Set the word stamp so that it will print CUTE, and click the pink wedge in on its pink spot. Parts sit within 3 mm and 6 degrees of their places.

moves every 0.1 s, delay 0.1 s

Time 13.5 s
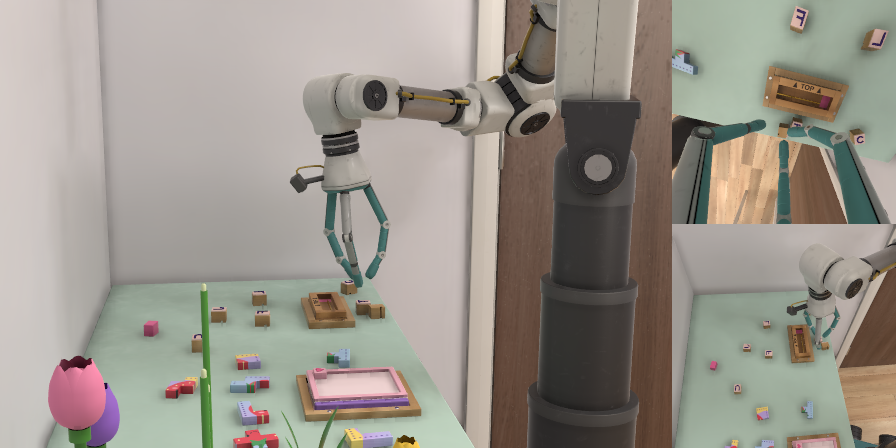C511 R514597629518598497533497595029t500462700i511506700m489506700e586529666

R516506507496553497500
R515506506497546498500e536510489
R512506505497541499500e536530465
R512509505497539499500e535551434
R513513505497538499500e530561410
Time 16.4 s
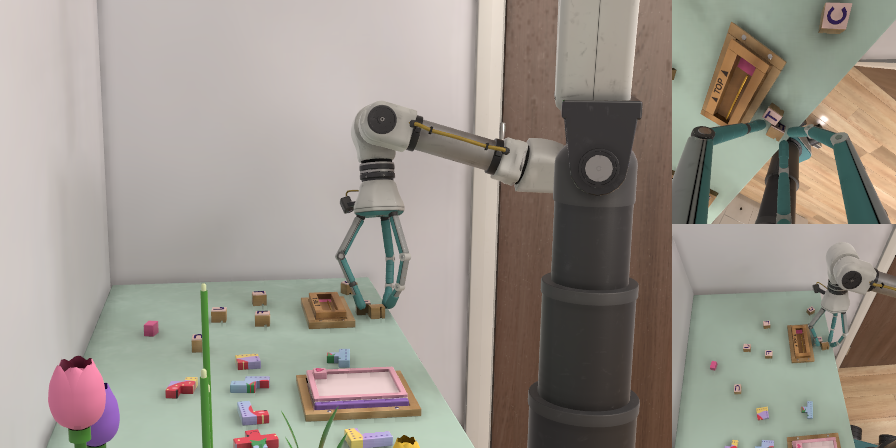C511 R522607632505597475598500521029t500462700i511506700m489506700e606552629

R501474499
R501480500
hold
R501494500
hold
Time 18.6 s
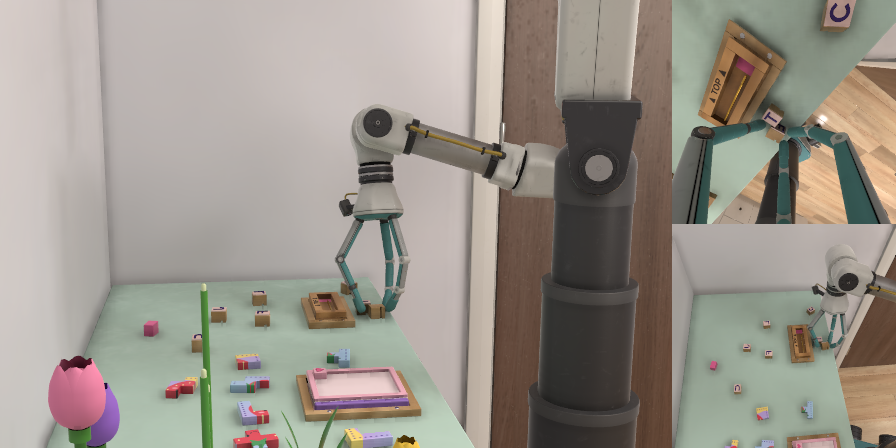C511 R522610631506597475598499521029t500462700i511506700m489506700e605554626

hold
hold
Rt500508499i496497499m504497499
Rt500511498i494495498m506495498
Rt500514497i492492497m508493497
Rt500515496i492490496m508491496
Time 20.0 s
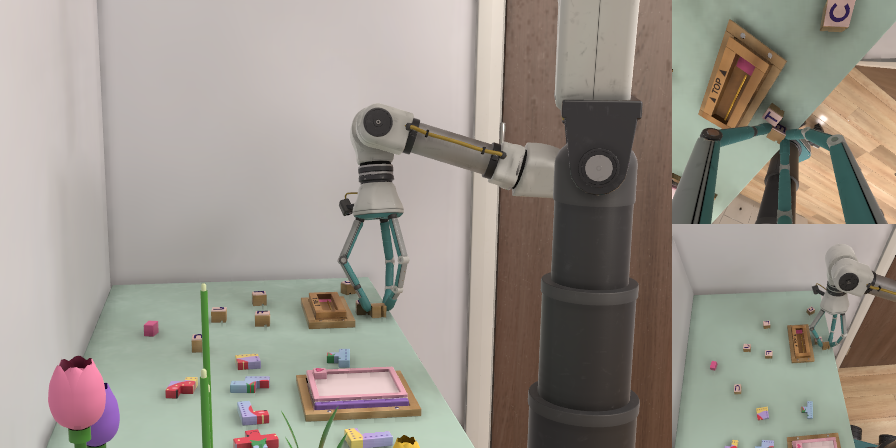C511 R522609631506597475598499521014t500473699i505505700m495505699e605554626

R500485489509490503500
R499489483518481506500e513493512
R499493476526472510500e522489517
R500496469534463517500e536483522
R502498464537456524500e551477521
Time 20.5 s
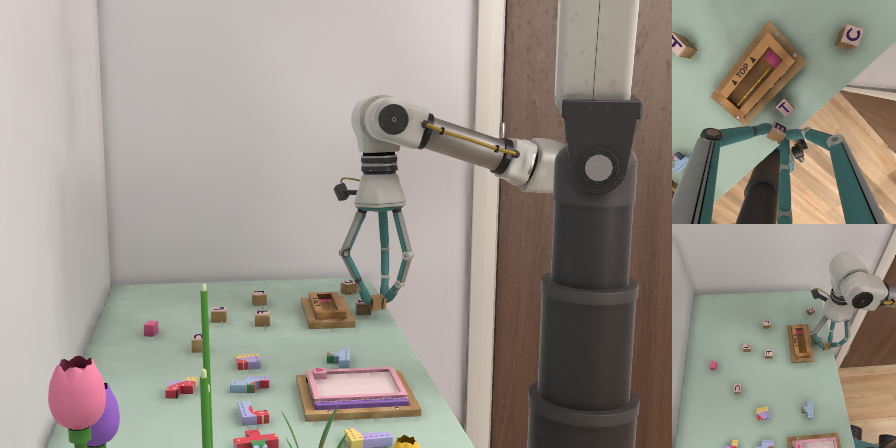C511 R521606626499600502589500546014t500473699i505505700m495505699e610551630

R505500462537452532500e575471503
R506501464534450537500e590461496
R506502468527453538500e595455486
R505503473521458536500e586452482
R505508480514466529500e567460477
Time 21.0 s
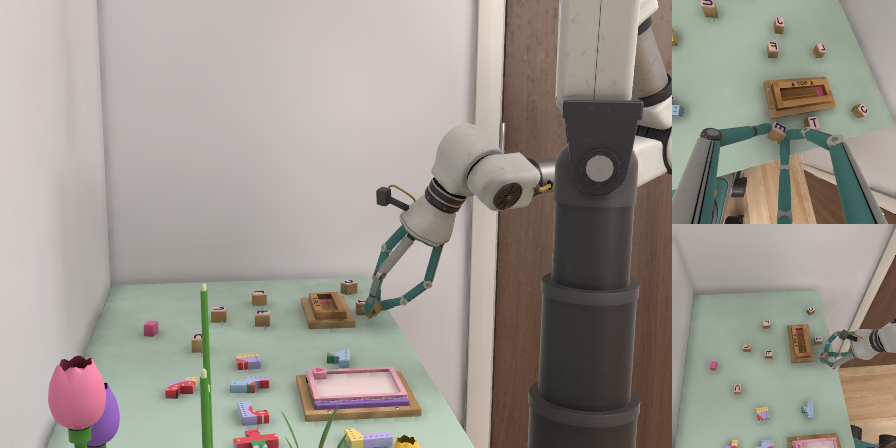C511 R518605616444579526543501590014t500473699i505505700m495504699e641538628

R505514485509475521500e547472471
R504516491505484513500e529486471
R503514496e516495474
R501509498e508499484
Re503500492
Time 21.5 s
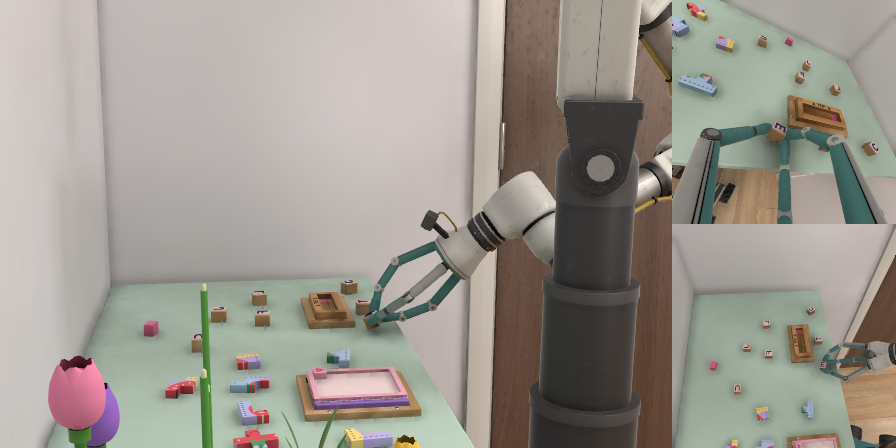C511 R519609611425564517521500598014t500473699i505505700m495504699e654531618

hold
hold
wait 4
R498500500
R497500500
hold
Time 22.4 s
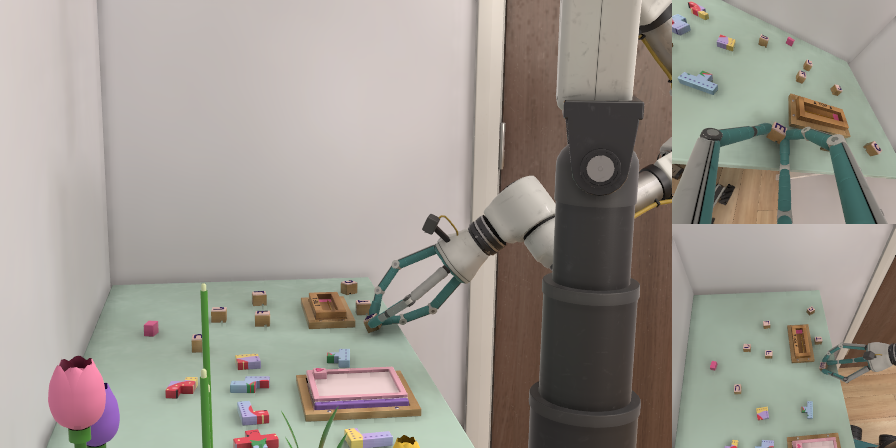C511 R518610612425564516521500598014t500473699i505505700m495504699e654532617

hold
hold
Rt500489500i505503500m495503500
Rt500481499i508505500m492505500
Rt500481499i511507500m489507500
Ri506504501m495503501
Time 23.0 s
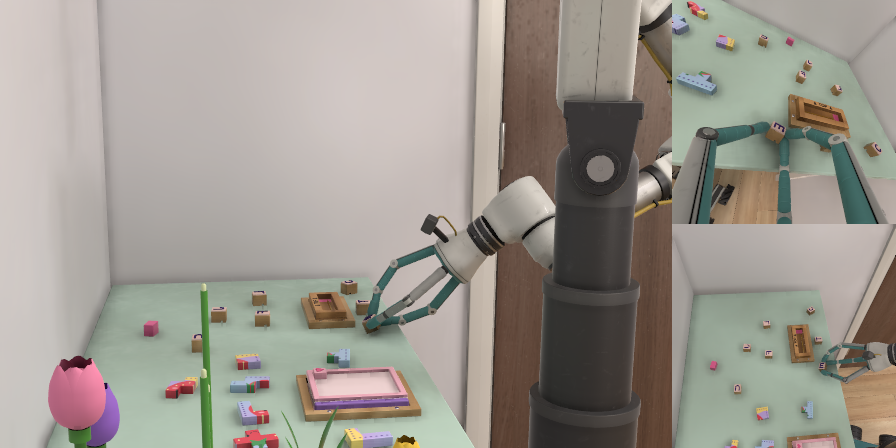C511 R518610612425564516521500598032t500459699i511507699m489507699e654532617

Rt500503501i500499500m501499500
Rt500508501i496497500m503497500
hold
Rt500504500i498498500
Rm501499500
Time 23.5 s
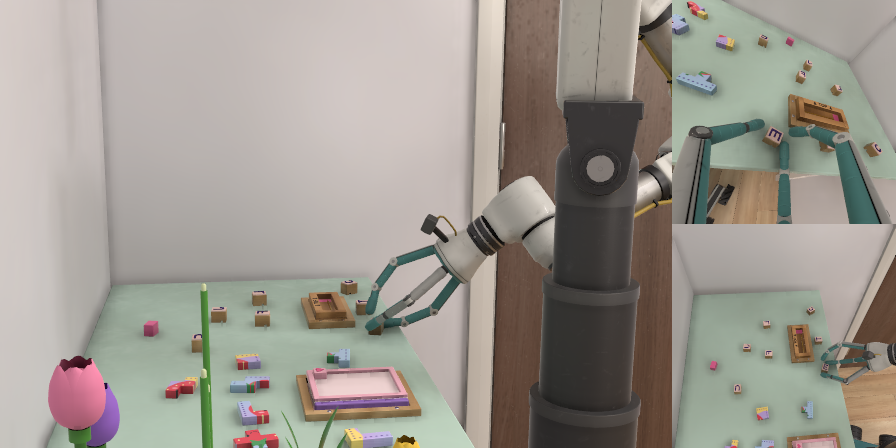C511 R518610612425564516521500598031t500462699i511507700m488507699e654532617

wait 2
R500490501e504496499
R500480503500500499500e506493501
R498474504499500494500
R496474502497500488500
R495479501496500481500
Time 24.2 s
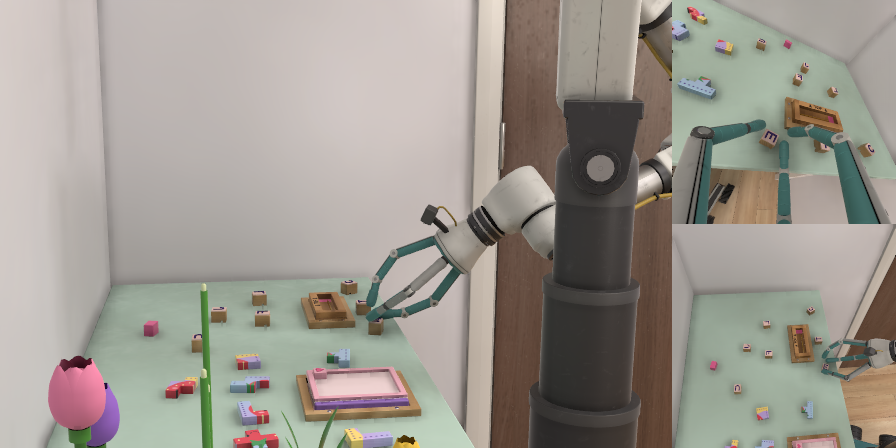C511 R518604613427566516521500598030t500462699i511507700m489507699e653530622

R495485499494500476500
R496490498494500473500
R496493497494500471500e442524534
R496495497494500471500e437526526
R495497497493499471500
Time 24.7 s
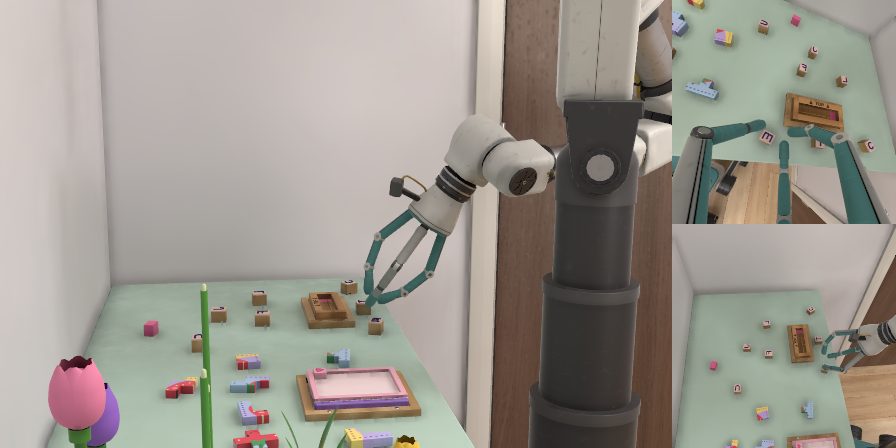C511 R518601613452587511522500598030t500462699i511507700m489507699e634538637

R495499498493499471500
R495501498493500472500e433520512
R495504498494500475500e439515510
R495506499495500478500e449511506
R497508499496500484500
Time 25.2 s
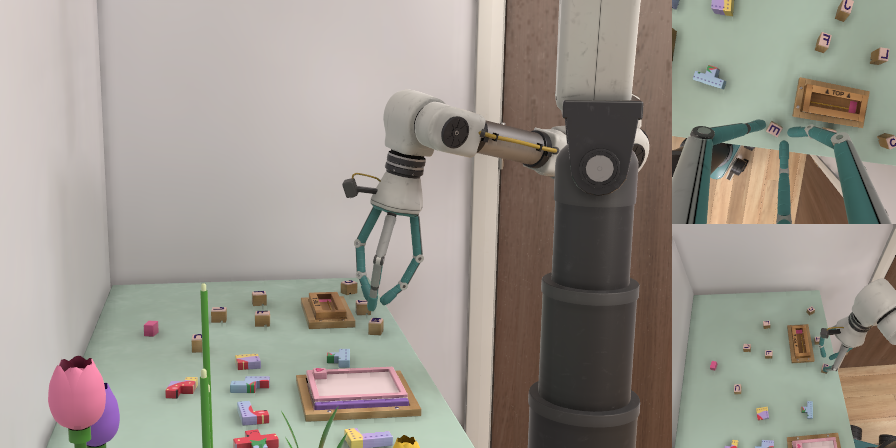C511 R518602612488599503522500598030t500462699i511507700m489507699e609546641

R499508499498500489500
hold
hold
R500500499
hold
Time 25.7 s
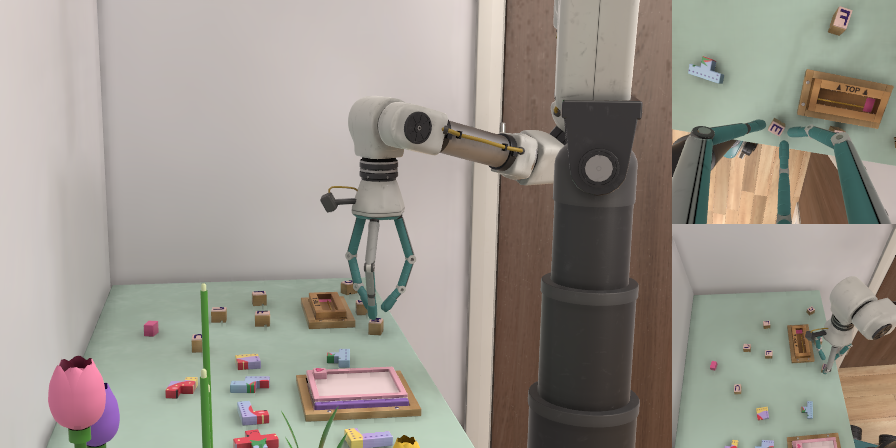C511 R518605612500600500522500598030t500462699i511507700m489507699e603548640

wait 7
R502499498
hold
hold
hold
R501499499
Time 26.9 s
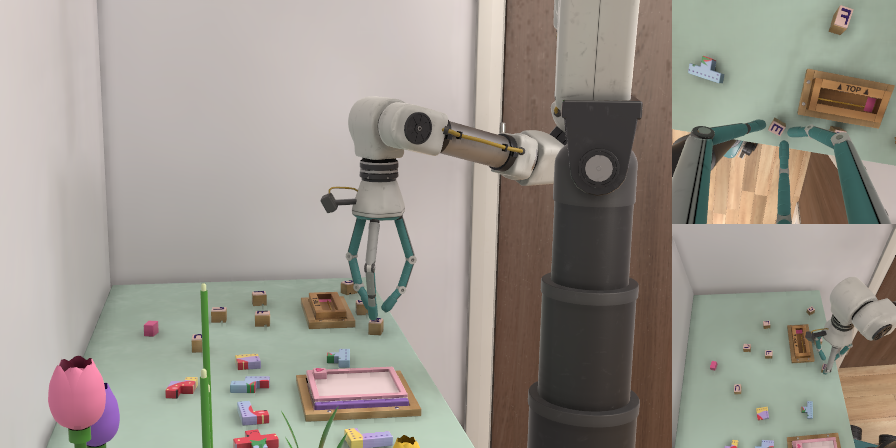C511 R518605612500600500522500598030t500462699i511507700m489507699e603548640

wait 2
R501505499
R502511499
R502514499
R501512499
hold
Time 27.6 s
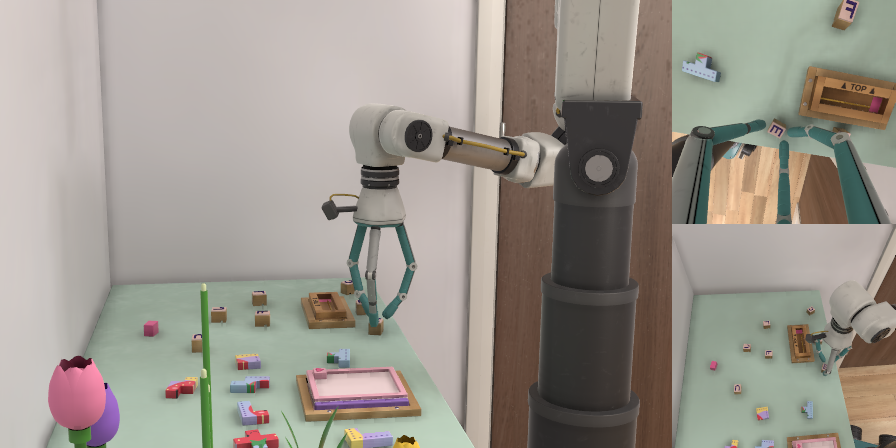C511 R519609612500600500522500598030t500462699i511507700m489507699e604548639

hold
hold
hold
Rt500514500i494497500m506497500
hold
hold
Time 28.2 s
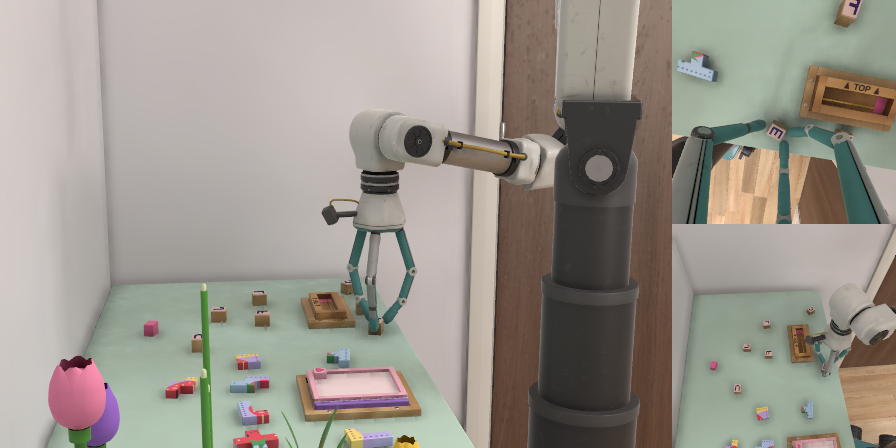C511 R519610612500600500522500598021t500470699i508505700m492505700e604548639

Rt500507500i497497500m503497500
Rt500510499i496494499m504494499
Rt500512498i495492497m505492498
Rt500515497i494490496m506490497
Rt500517496i494488495m506488496
Rt500519494i494486494m506486494
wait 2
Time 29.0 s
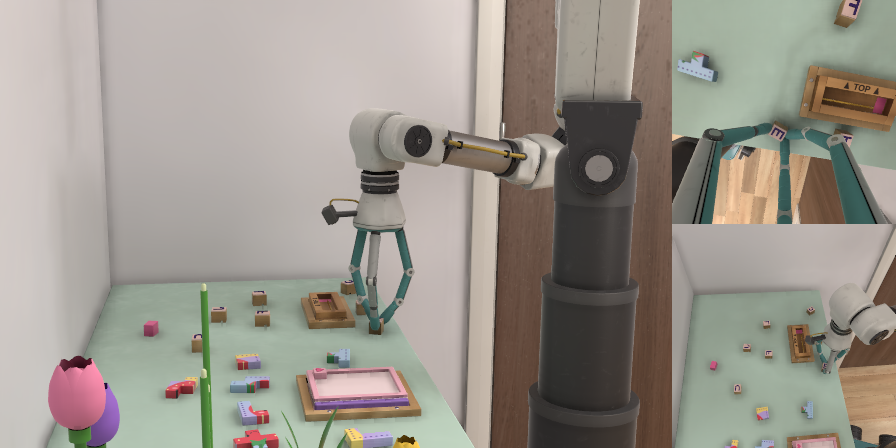C511 R519610612500600500522500598015t500473700i506504699m494504700e604548639

hold
hold
R501488499
R500477500499503500500
R494467503499514501500e494503497
R488465508498527501500
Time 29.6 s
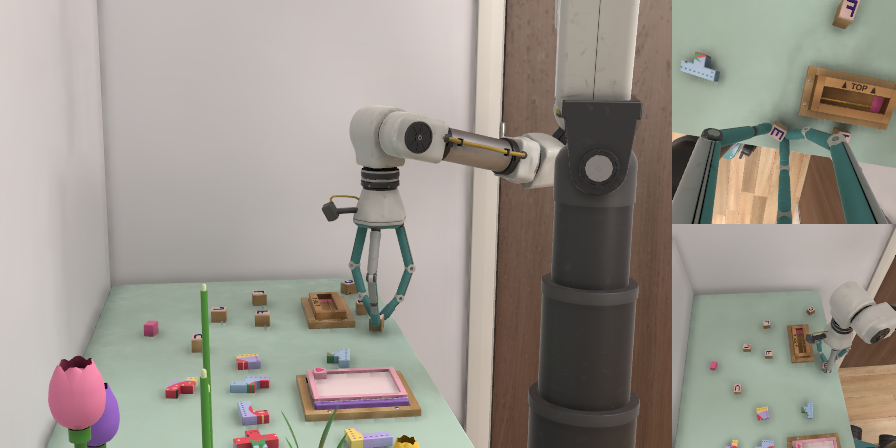C511 R519606612500600500523500597015t500473700i506504699m494504699e604548639

R481470514497542501500
R477478518497552502500
R475488519497559502500e483519456
R475495519498560503500e482518452
R476501518498556503500e480517440
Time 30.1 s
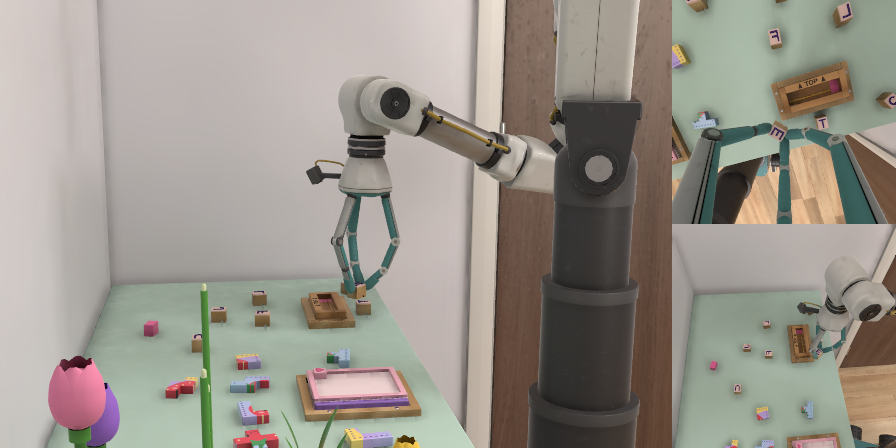C511 R510597618496600497576505565015t500473700i506504699m494504699e597555624

R480506515499548503500e478516430
R487509510500535502500e482511437
R493510505501522501500e488507454
R497507502e494503475
R499504501501505500500e498501489
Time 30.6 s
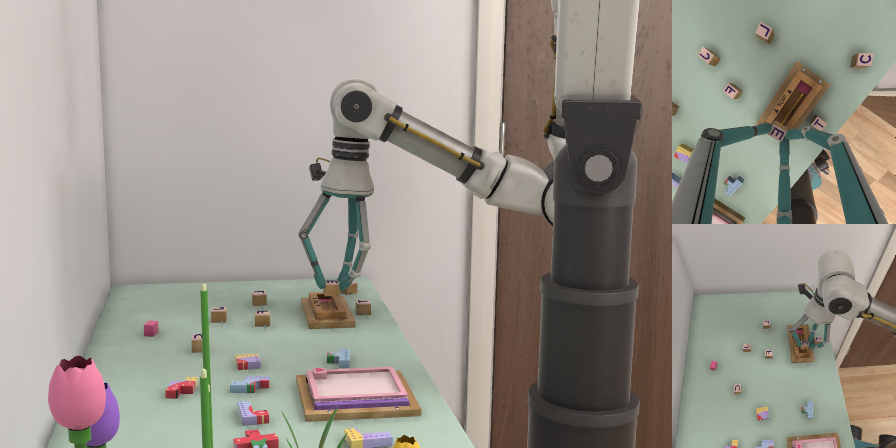C511 R503599623492600498599508515015t500473700i506504699m494504699e591560602

R500501500
hold
hold
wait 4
R500503499499499501500e500501497
R500506499498499501500e499501492
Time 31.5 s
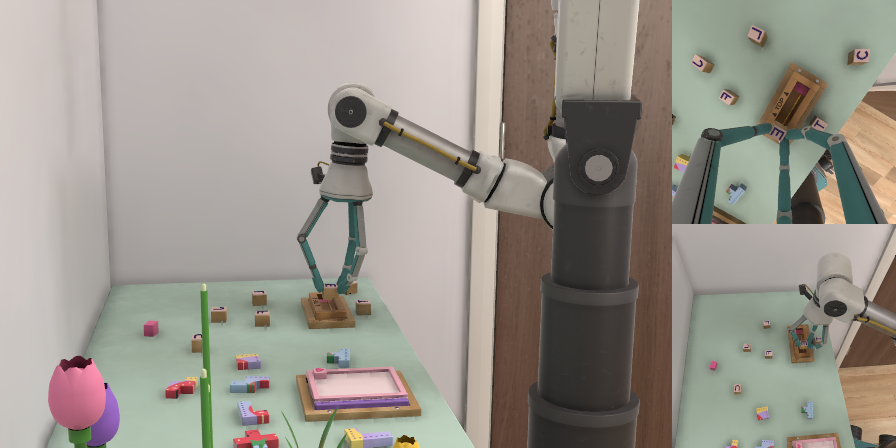C511 R502600623492600499599508512015t500473700i506504699m494504699e590560601

R500510499e498501489
R500510499e498500487
R502508499e498500487
R503505499500500499500e497500487
R502503497500500497500e490500488
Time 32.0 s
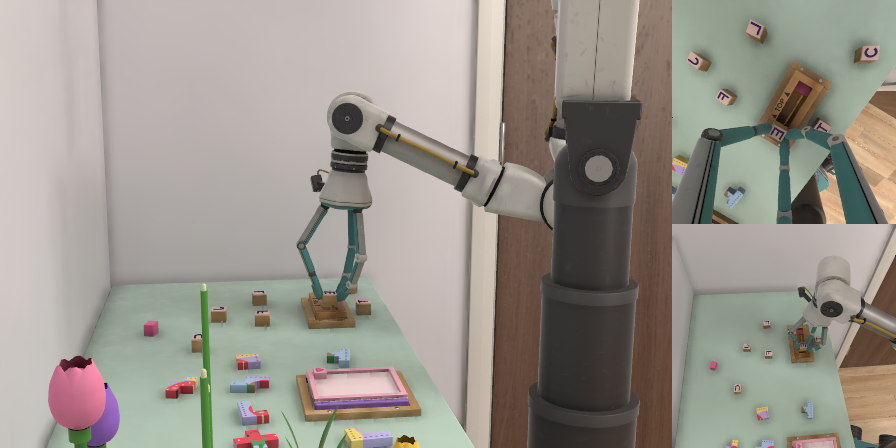C511 R502604623491600497599509513015t500473700i506504699m494504699e590560596

R499503496501500494500e482499490
R497504496501500493500e479499490
R497504496501500493500e481499491
Re487499493
hold
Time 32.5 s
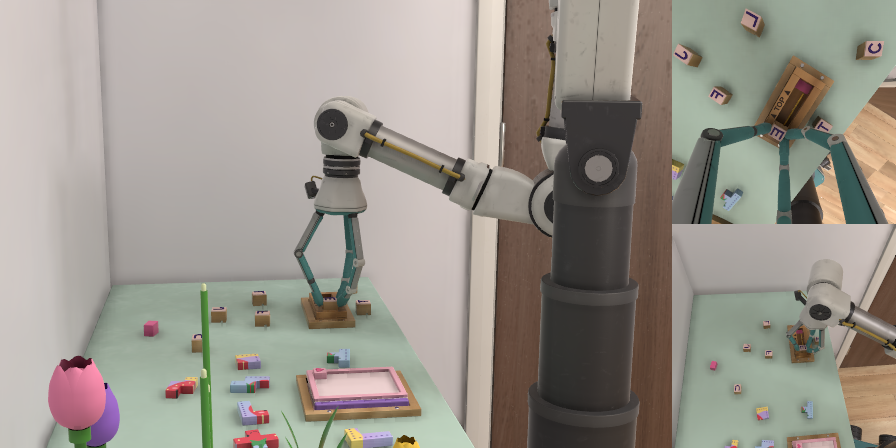C511 R502606622499600497599502513015t500473700i506504699m494504699e583560591

R501500499
hold
hold
hold
Rt500483500i507504500m493504500
Rt500481500i510506500m490506500
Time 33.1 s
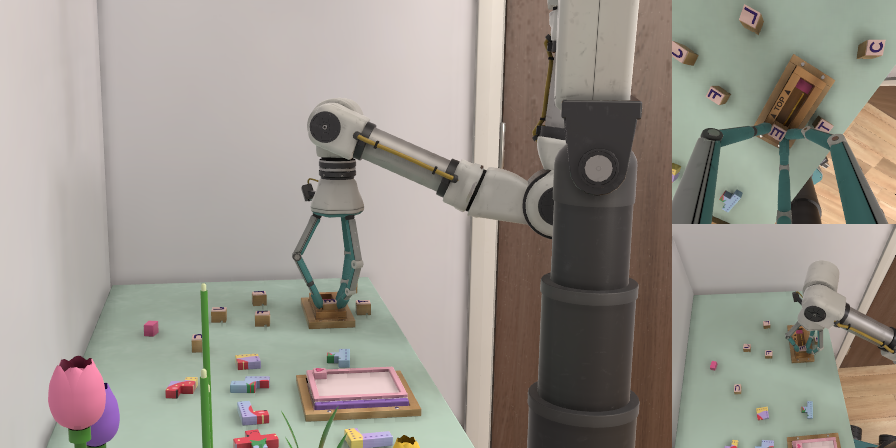C511 R502606622500600497599500513015t500472700i506504699m494504699e583560591

Rt500480499i513508500m487508500
Rt500493499i505503500m495503500
Rt500505500i498498501m502498501
Rt500509501i494497501m506497501
Rm505497500
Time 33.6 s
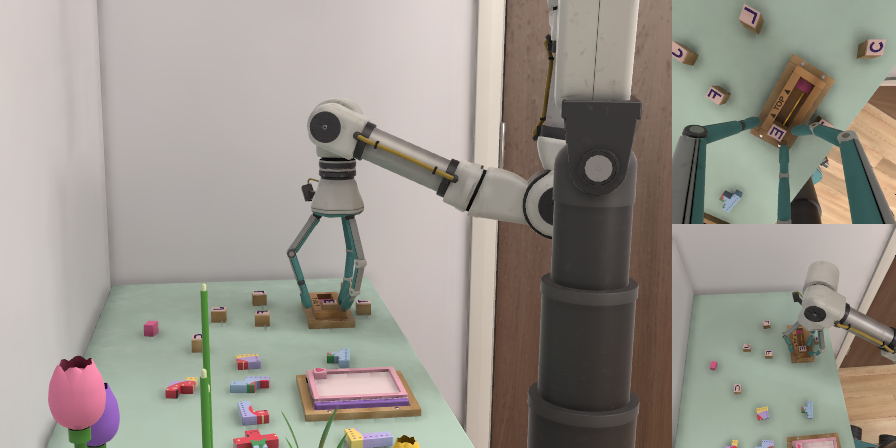C511 R502606622500600497599500513039t500457699i515509699m485508700e583560591

Rt500503500i498499500
hold
Rt500501500
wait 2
Re501500506
Re505501514
R500499499e508501522
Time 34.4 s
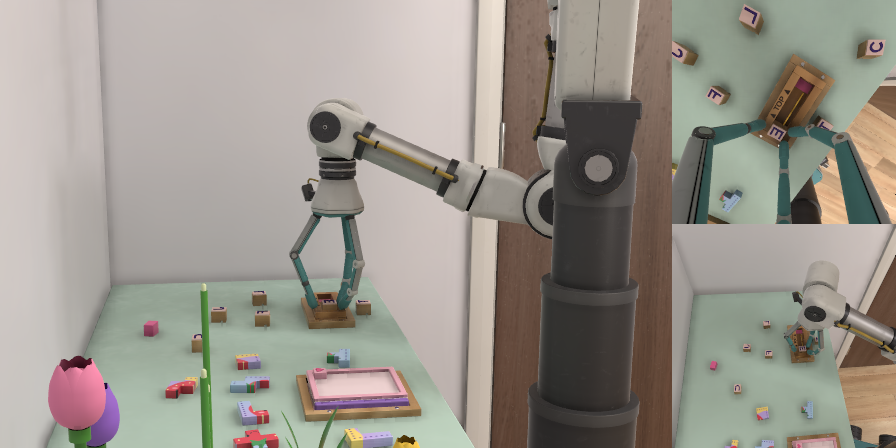C511 R502606622500600497599500513030t500462700i512507700m489507699e583560592

R501496499e507500523
R502487499e505500519
R504479500500497501500e511498542
R504475502500484501500e516491576
R505478503500468500500e516484593
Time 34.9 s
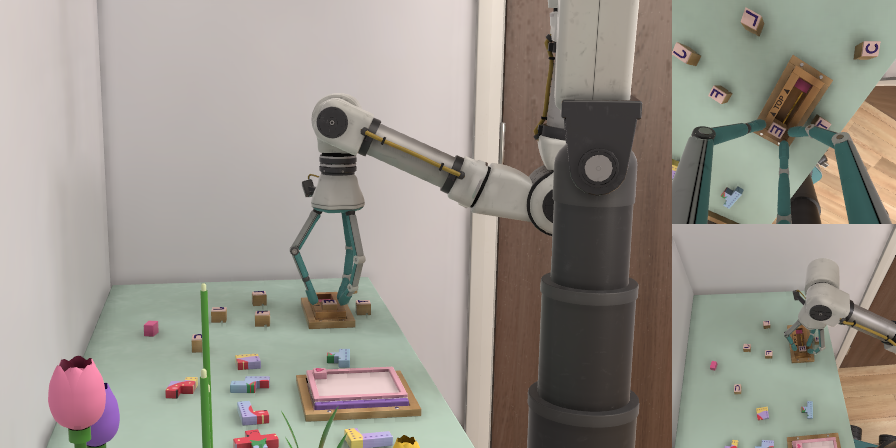C511 R502602622499600498599501515030t500462700i512507700m489506699e587559606

R507484505500453499500e512479588
R507489506500443499500e509476575
R507493506500438499500e508475565
R506495506500436500500e506468568
R505497506500435500500e504456577
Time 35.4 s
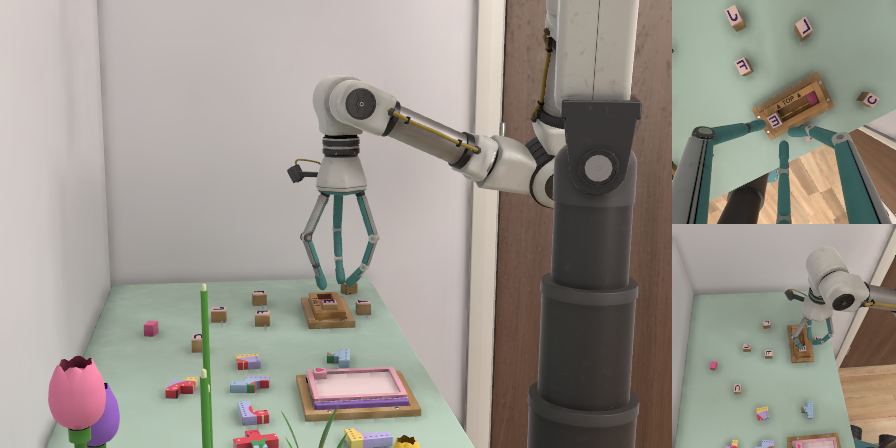C511 R505597625501600499567500574030t500462700i512507700m489506699e590550638

R506498507499435500500e503452574
R507499507499435500500e502454563
R507500507499435500500
R507500507499435501500
R506502507499435500500
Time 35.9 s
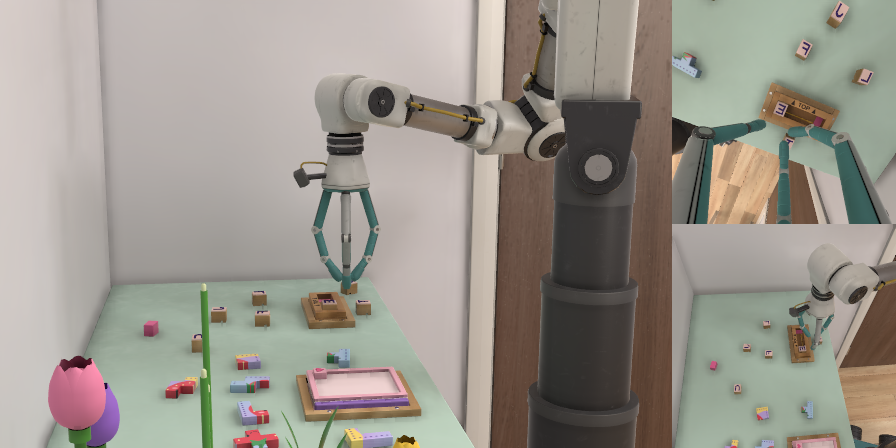C511 R507597629501600501483500598030t500462700i512507700m489506699e590533662

R506503507499435500500
R506505507499435500500
R506506508499435501500
R507508507499436501500e504475519
R506510507500442501500
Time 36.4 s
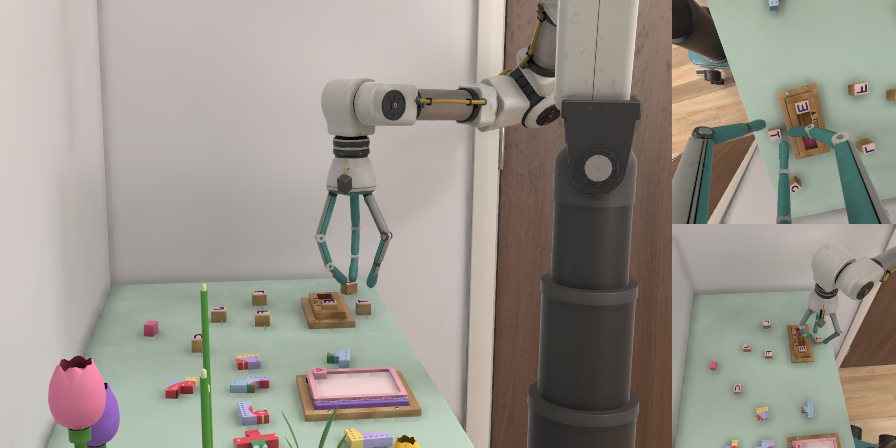C511 R509599632501600500412500547030t500462700i512507700m489506699e590521672

R505512505500451500500
R503513503500465500500
R502512502500478500500
R501508500500489500500
hold
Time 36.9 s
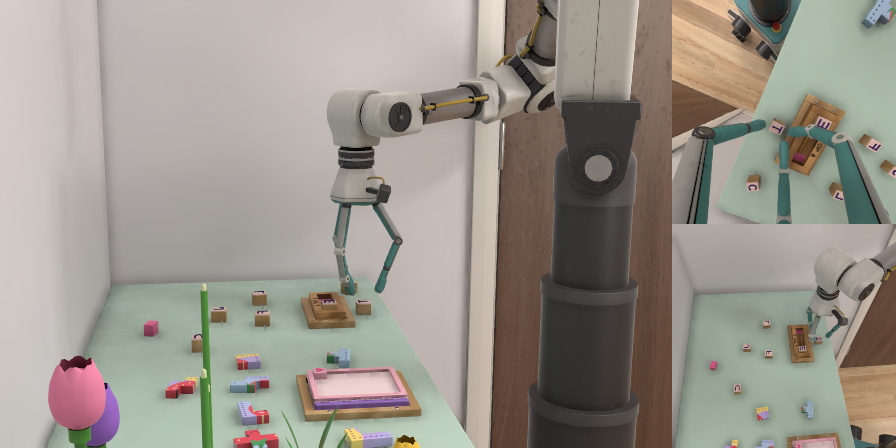C511 R510604634500600500400500493030t500462700i512507700m489506699e591518675

hold
hold
R501499499
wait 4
R500505498500499500500
R500511498500498500500
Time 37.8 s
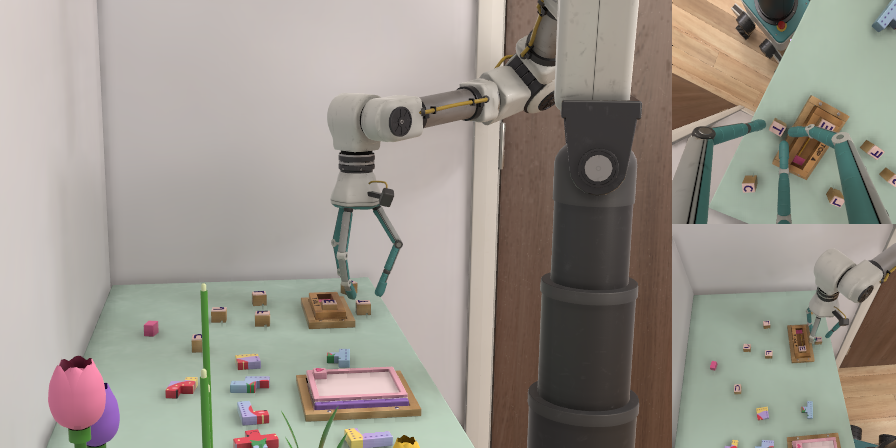C511 R510605634500600500400500491030t500462700i512507700m489506699e591518675

R500513498
R501511499
hold
R501503499
hold
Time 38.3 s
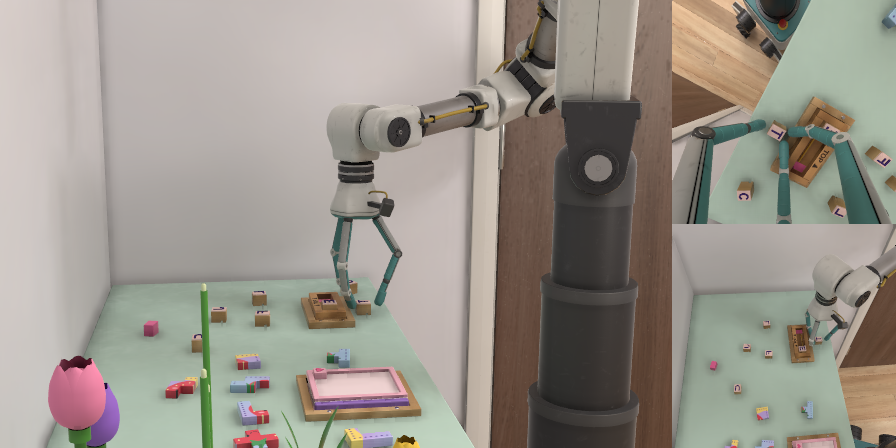C511 R510610634500600500401500489030t500462700i512507700m489506699e591520673

hold
hold
Rt500514499i494496500m506497500
hold
Rt500511500
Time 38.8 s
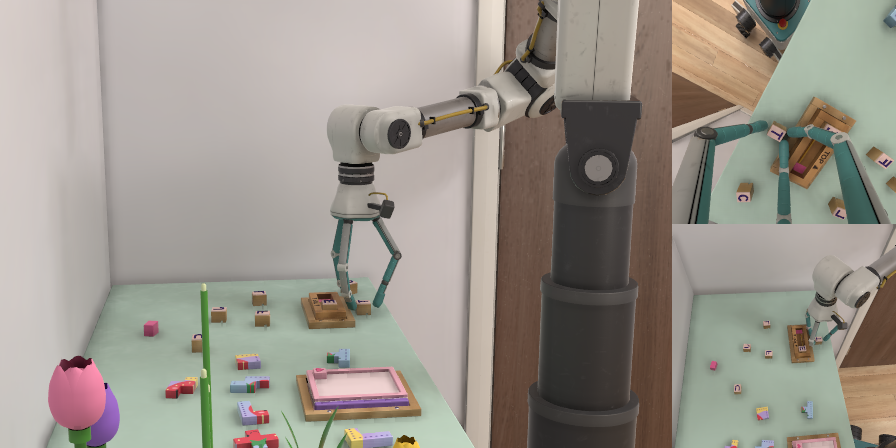C511 R510610634500600500401500489019t500471700i508505700m493505700e590520673

Rt500508500i496497499m503497500
Rt500511499i494495498m504494499
Rt500514498i493493498m505492499
Rt500515497i492490497m506490498
Rt500517495i492488496m507488496
